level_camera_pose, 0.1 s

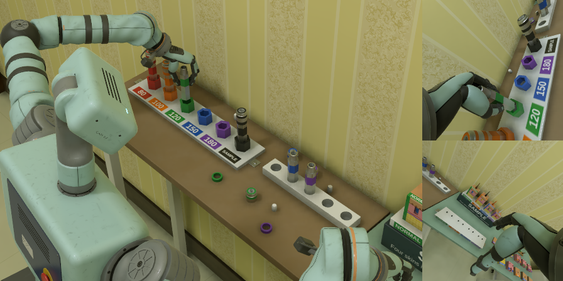R 207 908 633, 0 100 0, 82 0 57, 81, tips 13 -10 103, 18 89 104, 3 90 105. L -125 1130 1472, 0 100 0, -98 0 -22, 16, tips 13 -24 104, 20 -53 106, 5 -51 105. Base. Camera 1237, -3 67 74, 100 5 0
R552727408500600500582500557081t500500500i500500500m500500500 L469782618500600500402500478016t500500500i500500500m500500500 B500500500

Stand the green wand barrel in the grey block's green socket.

L469784618501600499404500472001t501492498i499507498m500502499
